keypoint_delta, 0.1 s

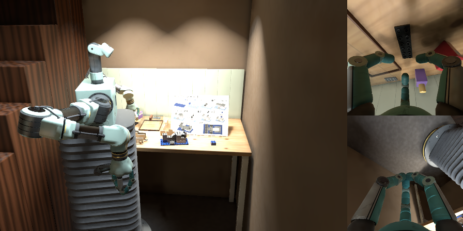R -205 640 889, 1 100 -1, -1 1 100, 0, tips 0 -6 146, 7 6 146, -6 6 146. L -320 758 2018, 14 96 24, -99 14 2, 50, tips 0 33 134, 29 -16 134, -29 -16 134. Base. Camera 810, 0 34 94, 100 1 0

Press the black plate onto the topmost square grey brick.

R500500500500500501500500501t500503498i495498498m505497498 L499526500508500501499500500t500500500i500500500m501500500 B500500500
